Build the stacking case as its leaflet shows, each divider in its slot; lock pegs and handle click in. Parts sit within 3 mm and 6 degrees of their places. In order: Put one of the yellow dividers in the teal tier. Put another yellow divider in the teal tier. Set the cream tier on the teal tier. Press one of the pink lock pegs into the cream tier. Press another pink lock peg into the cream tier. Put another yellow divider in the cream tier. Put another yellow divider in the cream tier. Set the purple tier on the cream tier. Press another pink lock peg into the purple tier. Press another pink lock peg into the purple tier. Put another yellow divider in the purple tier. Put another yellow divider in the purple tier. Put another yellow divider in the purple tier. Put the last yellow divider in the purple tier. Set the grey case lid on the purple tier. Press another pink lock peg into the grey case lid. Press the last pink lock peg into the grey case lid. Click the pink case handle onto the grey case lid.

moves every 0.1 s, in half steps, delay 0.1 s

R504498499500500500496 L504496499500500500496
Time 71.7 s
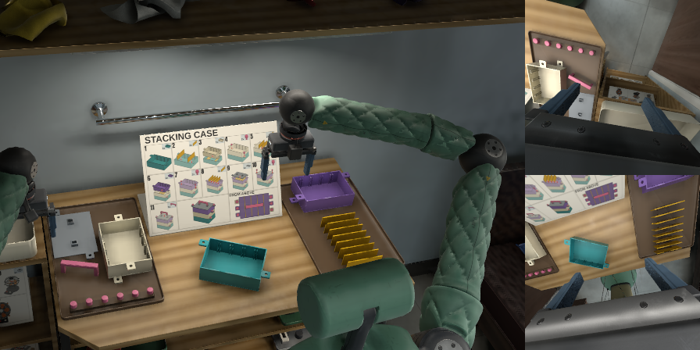C539 R544779602500600500595500530110e668745596 L389795542500600500405500470110e383778422

R507502502500504500500 L510500503
R515512507500510500490 L518506513500500500485e498494522
R530528518500522500500 L537516531e498484535
R546544532500536500487 L558528551500500500486
R558554540501546502500 L573536562501498502500
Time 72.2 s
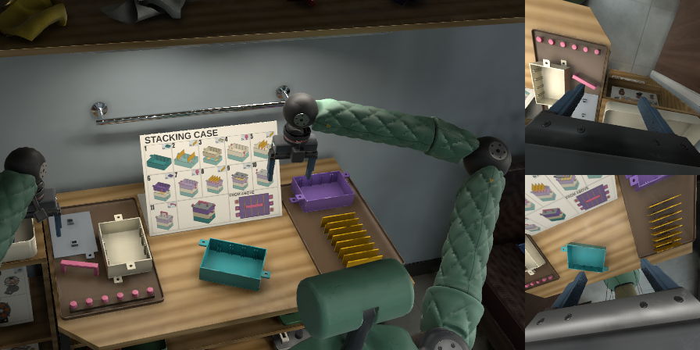C539 R548784605500600500599500517086e672746595 L395799548500600500405500470085e383777425

R563560542501550502488e549530494 L582540569501498502487e507446570
R566564545500552500500e548530492 L586544574e511440579
R564562544500552500487e547532493 L584544575502500499486e514444587
R564566544500554500500e547534493 L584548575e517448596
R564564544500554500488 L583546573501498497486e519456600
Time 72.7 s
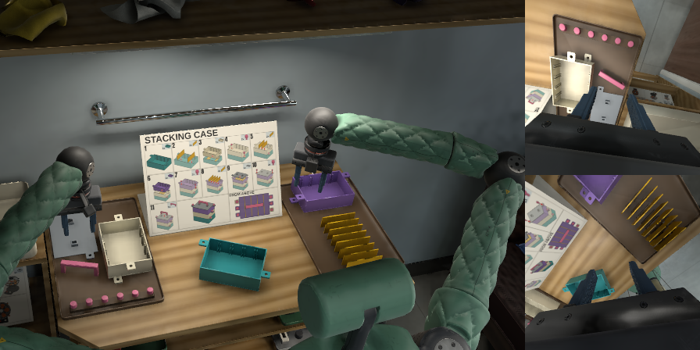C539 R565802618500600500595500469058e687754593 L417811568499600500405499469054e385763443

R564562544502552499500 L583546573e523460605
R566564544502552499488 L584546575502498499490e529460611
R566564545500552500500 L580546570
R566566545500552500488 L574548566502500499495e521504605
R563568542502552499500 L561548554e507540592
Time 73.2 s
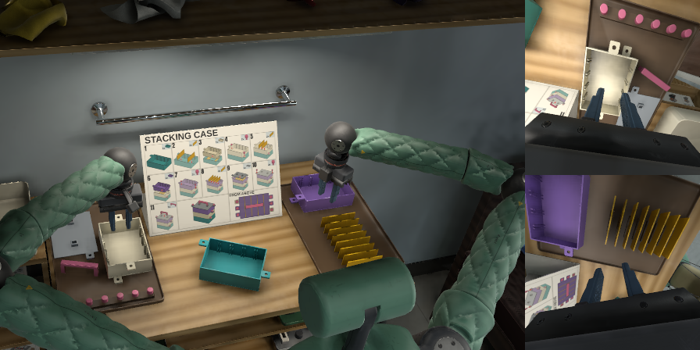C539 R582820630500600499568499426024e700763588 L439825588500600500405500468025e391752469

R558568540502548499495 L541546536e501550570
R550564535500542500500 L522538519502498499500e501538549
R535558525500530500500 L512524508
R525546514502518499500 L504512500
R513532506503510501500
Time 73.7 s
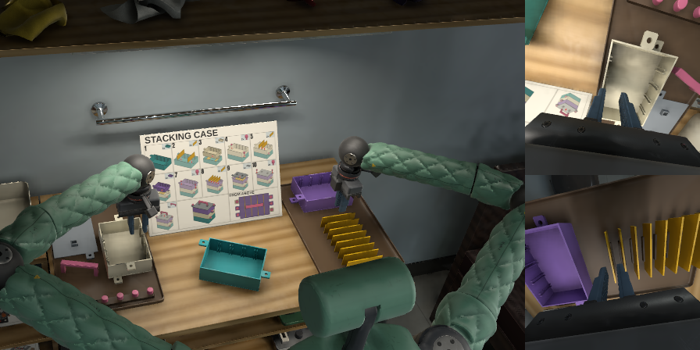C539 R596839640500600499535499406017e709772586 L447836596500600500406500467025e392760483

R504514500
R499502498500500500500
R499498498
hold
hold
hold
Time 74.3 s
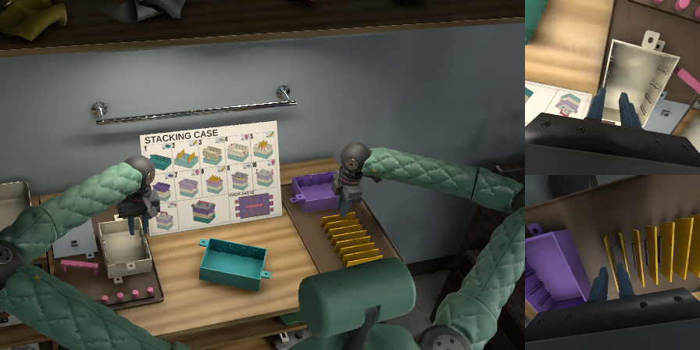C539 R597842641500600500533500406017e710775585 L447836596500600500406500467025e392760483

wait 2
R499494498 L501494497
hold
R501494497
R501496497
hold
R499500498
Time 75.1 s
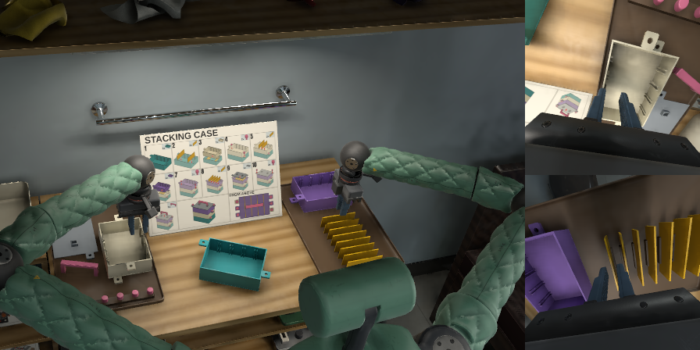C539 R597842641500600500533500406017e710775585 L447836595500600500406500467025e392760483

R499510498
R499520498500502500500
R499528498e487506511
R499530498
R501522497
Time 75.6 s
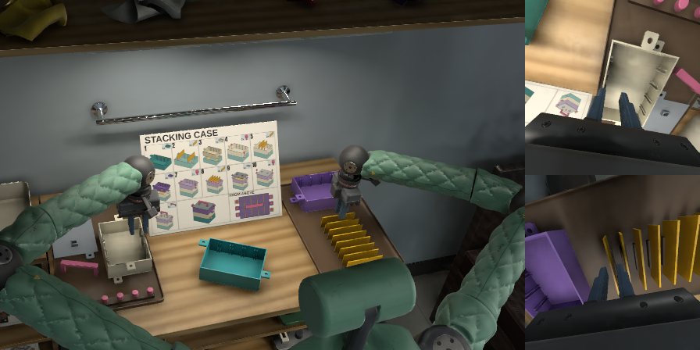C539 R596846641500600500532500405017e710776586 L447836595500600500406500467025e392760483

R501512497
hold
hold
R499496498500500500483
hold
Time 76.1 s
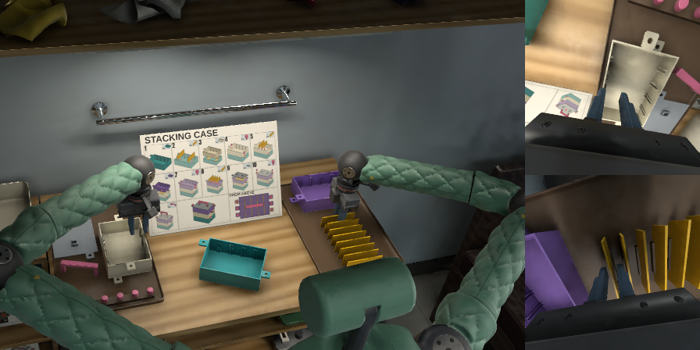C539 R596850641500600500532500405017e710777586 L447836595500600500406500467025e392760483

hold
hold
hold
hold
R501482497
R499462496
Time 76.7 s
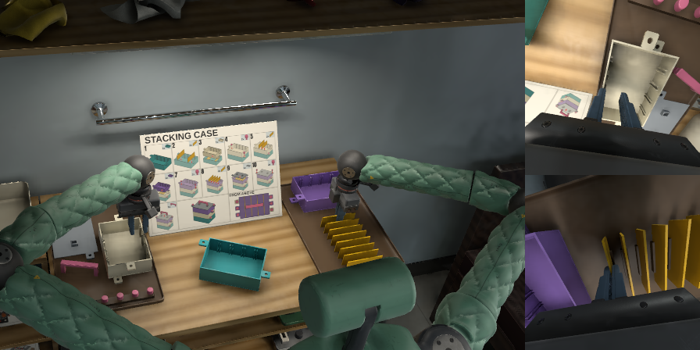C539 R596850641500600500532500405002e709777586 L447836595500600500406500467025e392760483

R480436486500494500500
R455424472502484499500e463466516
R425436456502474499500e442462528
R403458441499468498500e426472541
R392478436497466499500e414476545
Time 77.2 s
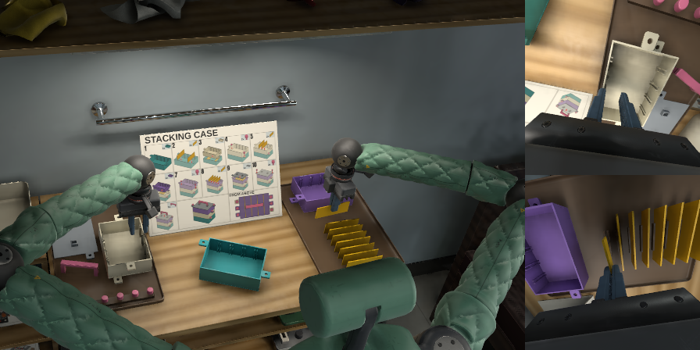C539 R583834633500600501546500411002e700768591 L447836595500600500406500467025e392760483

R390490437498464501500e410482545
R390492435501462502500e403484543
R391490432501464502500e402490541
R392490434501464502500e397492539
R392494436498464501500e391490535
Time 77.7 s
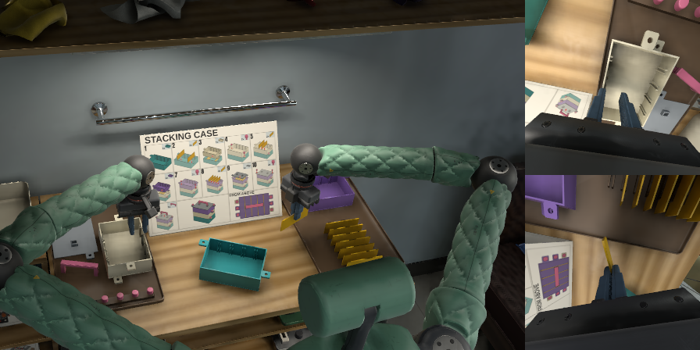C539 R553831616501600500573500432002e674762601 L447836595500600500406500467025e392760483

R389492433498462501500e386494532
R389492433501462502500e382498528
R395492437501464502500e386500522
R399494438500466500500e385504518
R408498443501468502500e394508513
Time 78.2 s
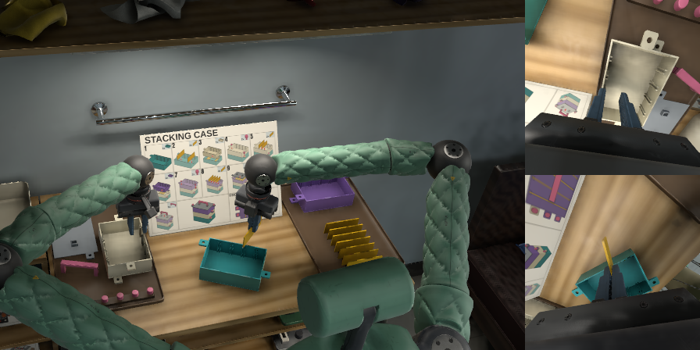C539 R524830600501600500591500459002e649759606 L447836595500600500406500467025e392760483

R416506448499472503500e403512509
R439514463499480503500
R457520471500484500500
R479520484
R493516494501496502500
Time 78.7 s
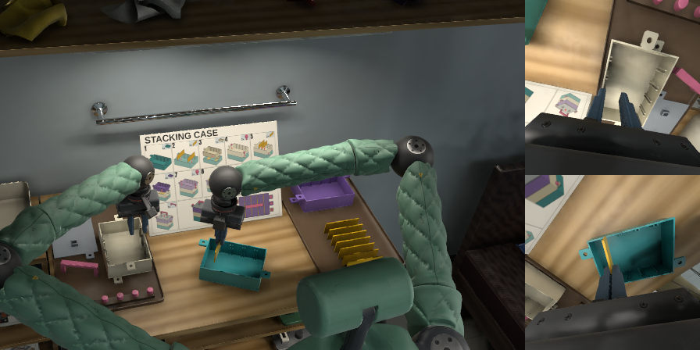C539 R504833588501600500598499482002e627760608 L447836595500600500406500467025e392760483

R499508498
hold
hold
hold
hold
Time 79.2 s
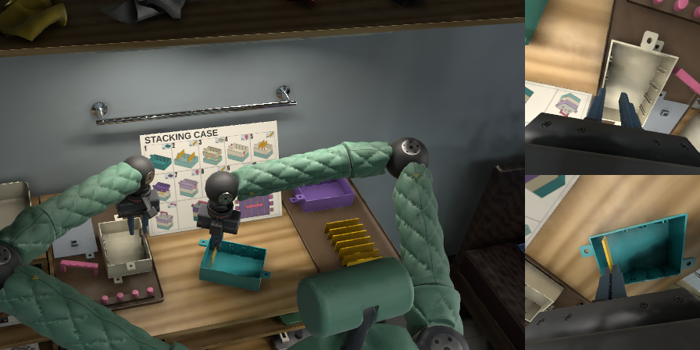C539 R502836587500600500599500484002e625762609 L447836595500600500406500467025e392760483

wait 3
R504498500
hold
R504496499
hold
hold
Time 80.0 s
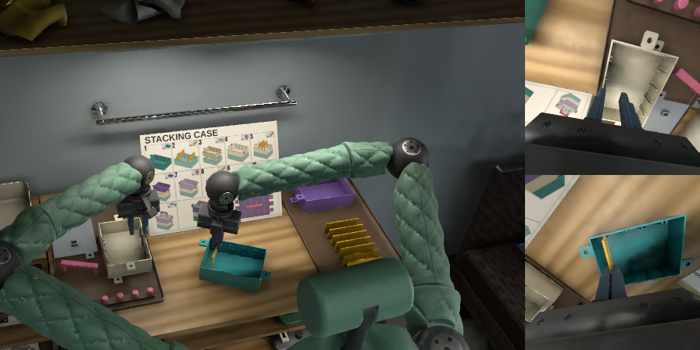C539 R503836587500600500599500484002e626762609 L447836595500600500406500467025e392760483

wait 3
R502500499
R502504499
R502506499
R502506499
R501506497
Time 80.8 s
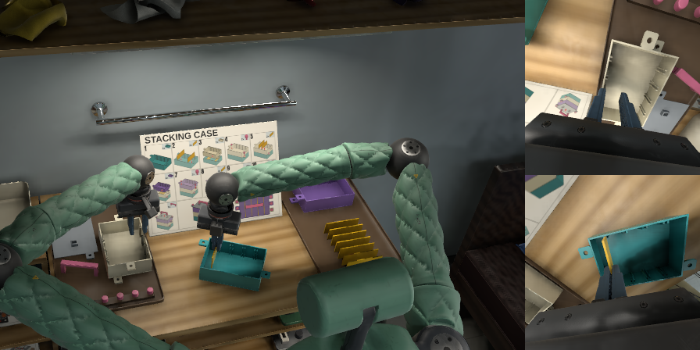C539 R503837587500600500599500484002e626762609 L447836595500600500406500467025e392760483

R501506497
R502506499
R502506499
R504506499
R503506497
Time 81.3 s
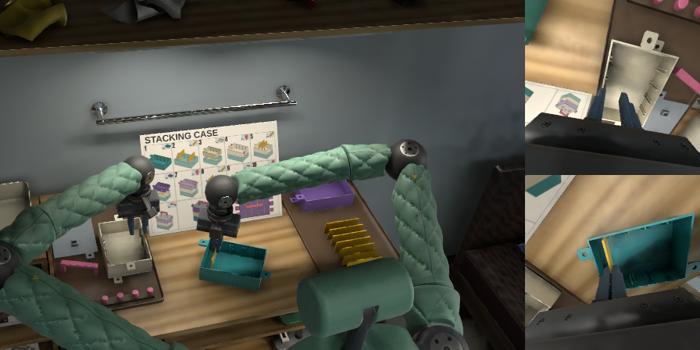C539 R503840587500600500599500484002e625764609 L447836595500600500406500467025e392760483

R501504497
hold
hold
hold
R504508499
R504520499
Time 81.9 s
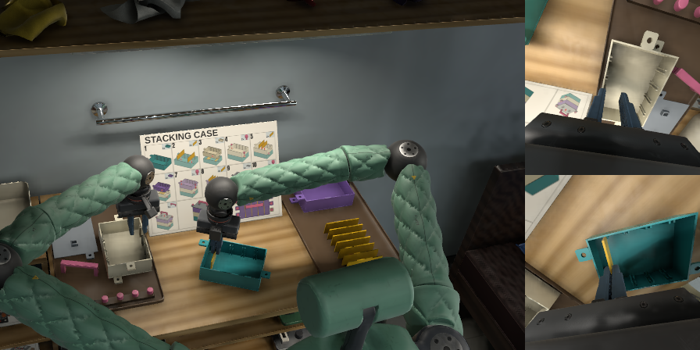C539 R503841587500600500599500484002e625765610 L447836595500600500406500467025e392760483

R502528499
R502530499e487520505
R502522499
R501512497500500500514
hold
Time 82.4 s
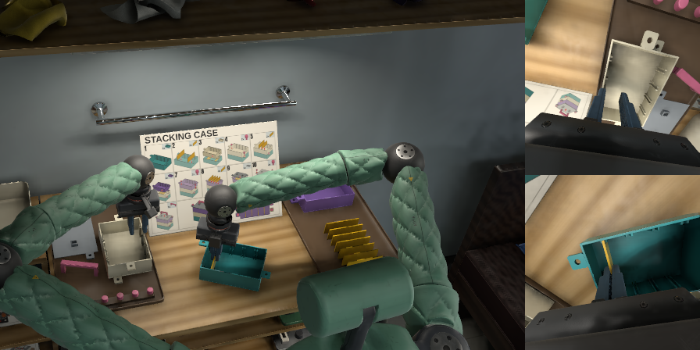C539 R503848587500600500599500484002e624768611 L447836595500600500406500467025e392760483

hold
hold
hold
hold
hold
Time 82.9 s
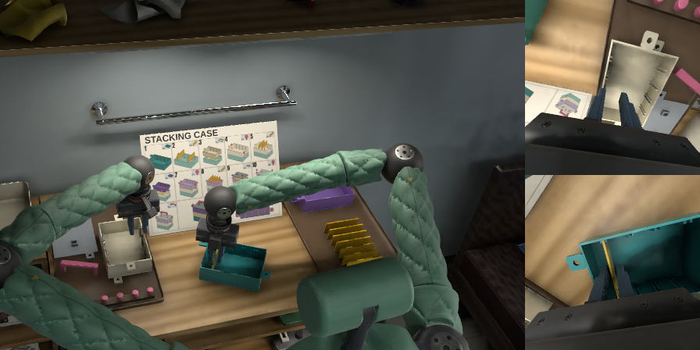C539 R503849587500600500599500484016e624768611 L447836595500600500406500467025e392760483

R502480499
R504460500
R517432506500506500500
R535414514500512500500e537466490
R570426531500522500500e574472491
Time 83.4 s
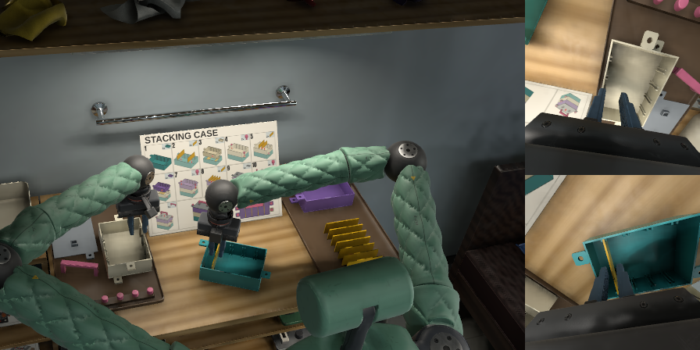C539 R504841588500600500598500482016e626765610 L447836595500600500406500467025e392760483

R599452546500530500500e600486492
R616476557498536501500e613498489
R618490558500538500500e615508486 L502498499
R618498558499538498500e611514483
R617496556499538498500e607516479
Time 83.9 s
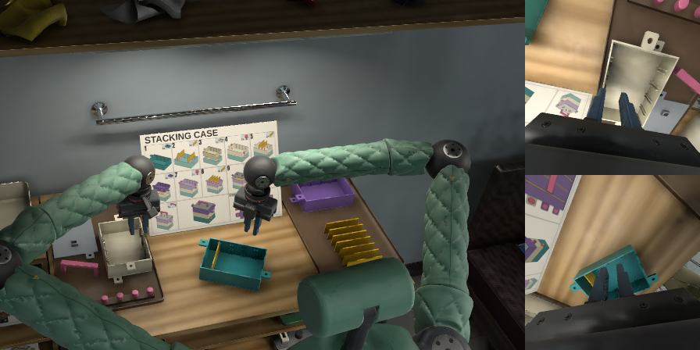C539 R530830600500600500589500455016e655759606 L447836595500600500406500467025e392760483

R615496555500536500500e603518474
R619498555502538499500e604520469
R619498555502538499500e597522468
R617498556499536498500e592522465
R616498557499536498500e585526464
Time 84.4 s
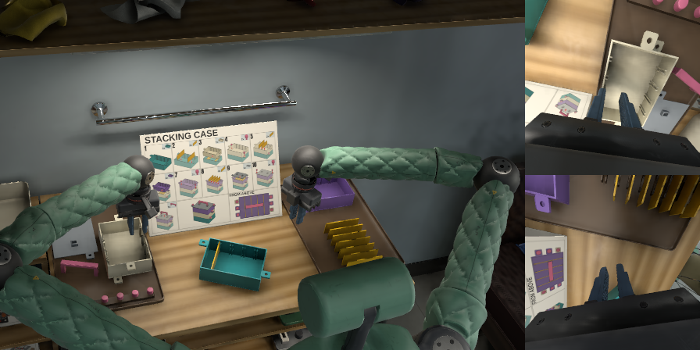C539 R562830616500600500567500426016e687763596 L447836595500600500406500467025e392760483

R616502557500538500500e579524459
R610510553500534500500
R599522548502532499500
R573538534502524499500
R546546521499514498500
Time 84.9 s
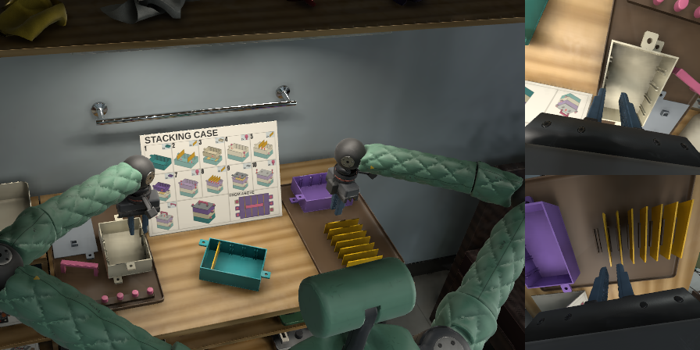C539 R592833631499600500539500408016e710770584 L447836595500600500406500467025e392760483

R521538509499506498500
R508524503e494506507
R502510499
hold
hold
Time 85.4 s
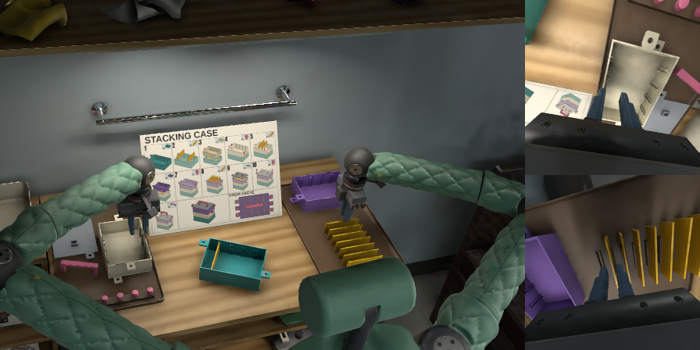C539 R599842634500600500533500405016e714774582 L447836596500600500406500467025e392760483

hold
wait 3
R499496496
hold
hold
R499498498
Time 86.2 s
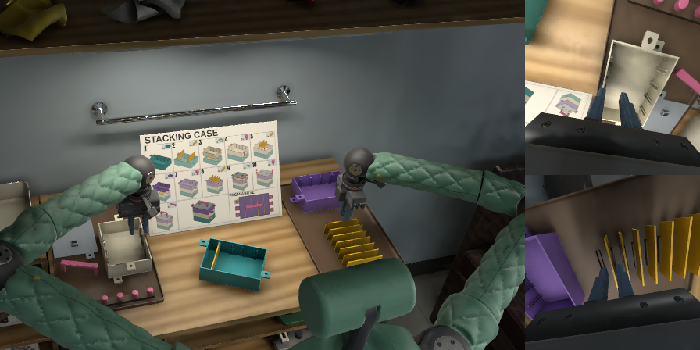C539 R599842634500600500533500406016e714774583 L447836595500600500406500467025e392760483

hold
R499500498
R499508498500502500500
R499518498
R499526498
R501528497
R501522497
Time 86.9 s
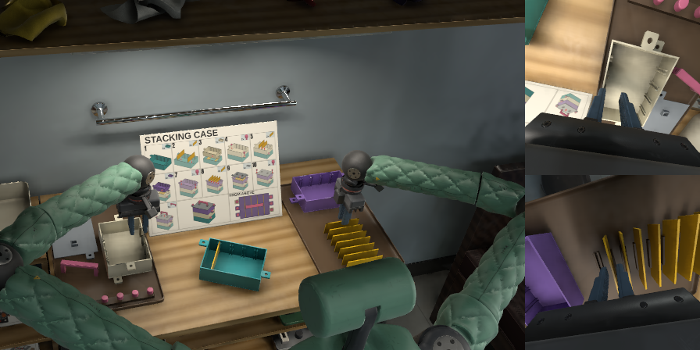C539 R598846634500600499532499405016e713776583 L447836595500600500406500467025e392760483

R501514497
hold
hold
R499496498503500501484
hold
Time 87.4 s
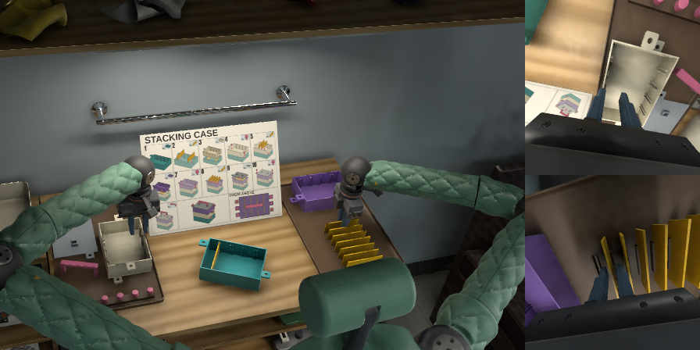C539 R598850634500600500532499405016e713778584 L447836595500600500406500467025e392760483

R499498498500500500500
hold
hold
R501498497
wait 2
R501484497
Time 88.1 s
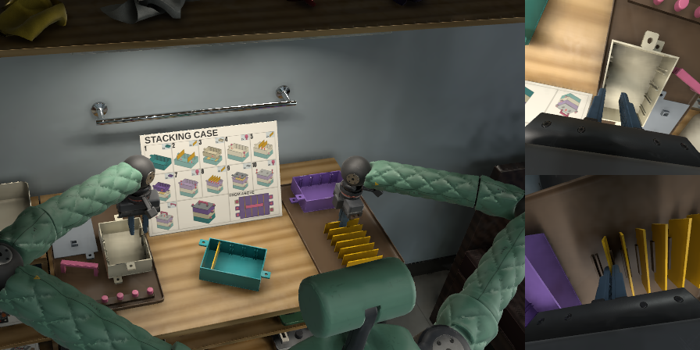C539 R598850634500600500532500405002e713778584 L447836595500600500406500467025e392760483

R499464496e491484504
R484440485500494500500e483472506
R465424470500484500500
R437434451500472500500
R416456436500462500500e437472537
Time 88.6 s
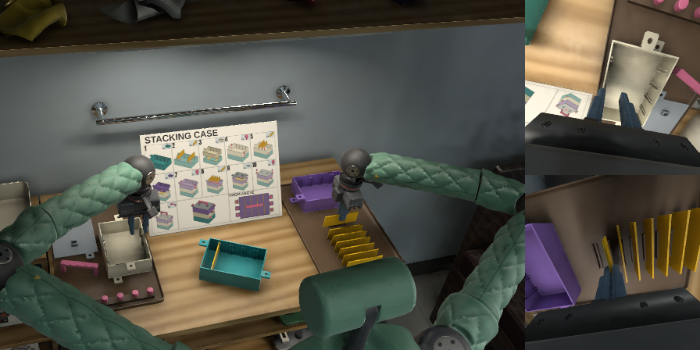C539 R595839631500600500537500407002e712772584 L447836595500600500406500467025e392760483

R407476428499458498500e426472543
R403486425500456500500e418478544
R403492425498456501500e416484545
R403492424498456501500e407482544
R405490425501458502500e406484540
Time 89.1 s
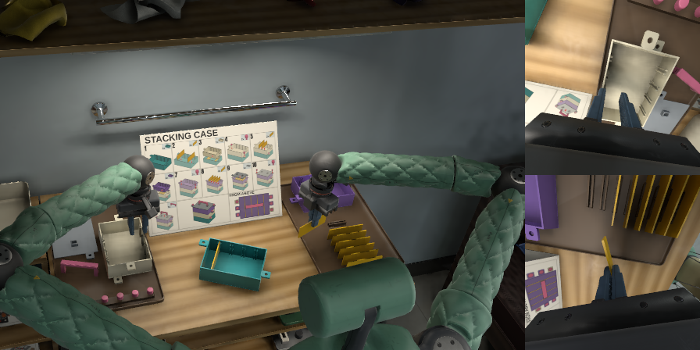C539 R569832612501600500571500429002e693765593 L447836595500600500406500467025e392760483

R406492427501458502500e403490539
R408492428498458501500e400492536
R412494431498460501500e399494532
R421500438499464503500e407500527
R433506446501468502500
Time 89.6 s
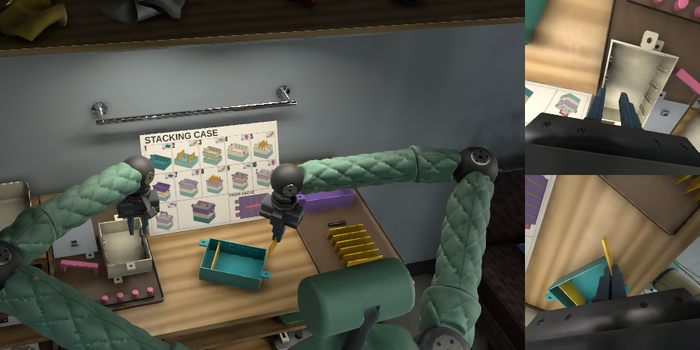C539 R542831592501600500593499463002e667759603 L447836595500600500406500467025e392760483

R450514459501476502500
R465520470498484501500
R483520483498490501500
R495516491
R501506497
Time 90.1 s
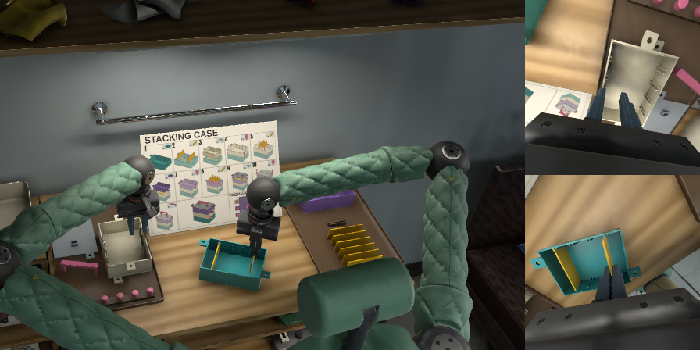C539 R529836582500600499599500483002e651761607 L447836595500600500406500467025e392760483

R502500499
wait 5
R504498499
hold
R504498499
hold
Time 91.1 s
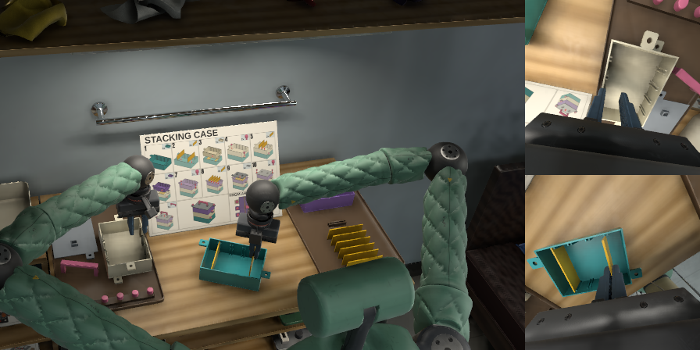C539 R529837582500600500599500483002e651762607 L447836595500600500406500467025e392760483

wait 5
R503498501
R503500503
R504504500
R504506499
R501506497
R501506497
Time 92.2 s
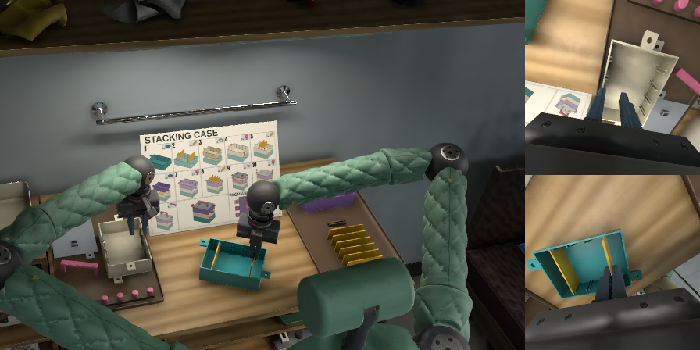C539 R529838583500600500599500483002e651763607 L447836595500600500406500467025e392760483

R502506499
R502506499
R502506499
R502504499
hold
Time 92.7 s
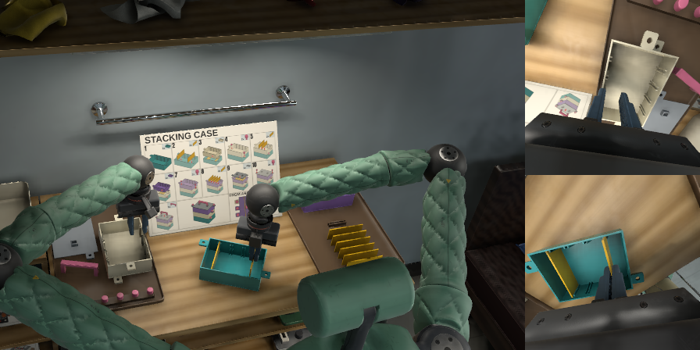C539 R529841583500600499599500483002e651764608 L447836595500600500406500467025e392760483

hold
hold
R503508497e494504502
R503520497
R502528499502498499500
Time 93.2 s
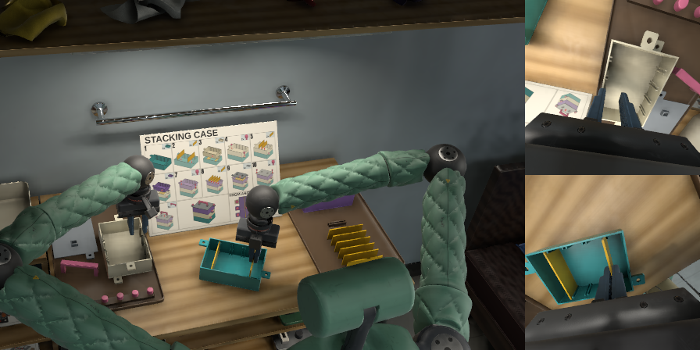C539 R529843583500600500599500483002e651764608 L447836595500600500406500467025e392760483

R502530499
R502524499
R501512497501500502514
R503504497
R504500499500500500500
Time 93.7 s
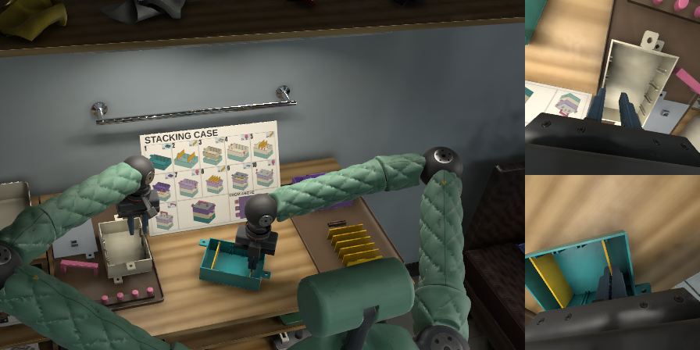C539 R529849583500600500599500484002e650767609 L447836595500600500406500467025e392760483

R502498499
hold
hold
hold
R502482499 L504484499
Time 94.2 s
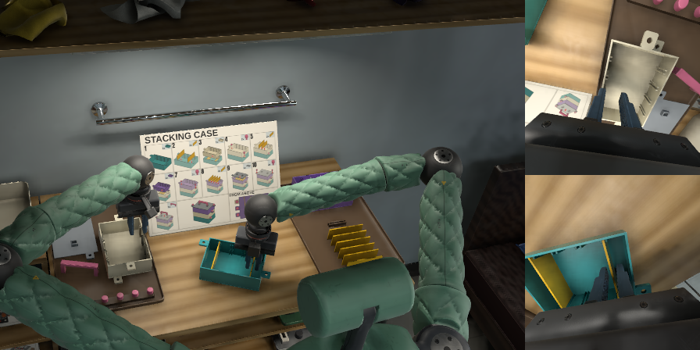C539 R529849583500600500599500484016e650767609 L447836595500600500406500467025e392760483

R504462499 L504474499
R512436504500504500500 L516476503
R526418513500512500500e532466484 L526488507499500503500
R556426534500524500500e567472479 L524512506
R584448552500536500500e591490476 L514532503
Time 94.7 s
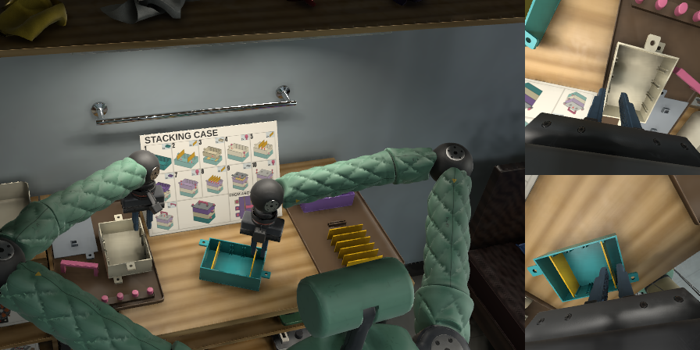C539 R533835585500600500597500477016e655761606 L451833597499600500405499467025e393758485

R600472561500542500500e603504472 L507532502
R603488564500544500500e602514470 L502520499
R603496564500544500500e599522469
R603496562500544500500e592522465
R603498562500544500500e586522463
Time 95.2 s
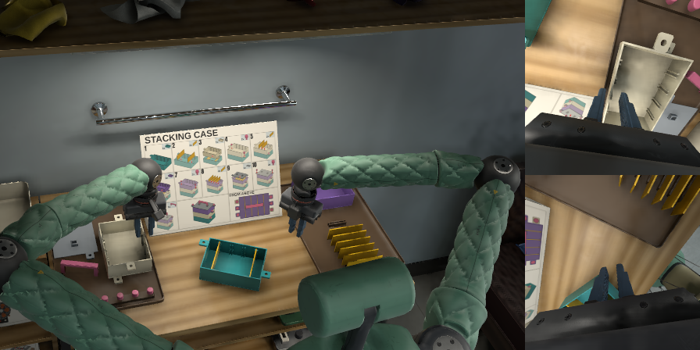C539 R561830603499600500580500441016e684761597 L451839597499600500406499467025e393760487

R606500565499544498500e582524462
R604500565499544498500e576526463 L502498499
R601502564502544499500e569528463
R595512558502540499500e558530467
R586526551502536499500e547528472
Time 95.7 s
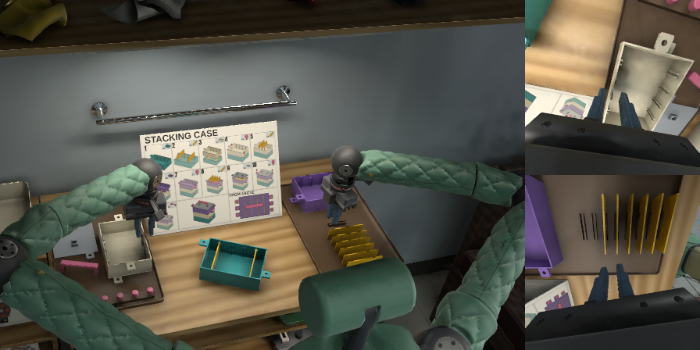C539 R589831620499600500549500413016e708768585 L451839597499600500406499467025e393760487

R558538536500526500500e525532488
R536544523499516498500e514524497
R517534511501508497500e500518506
R505520502502502499500e495512508
R501510497
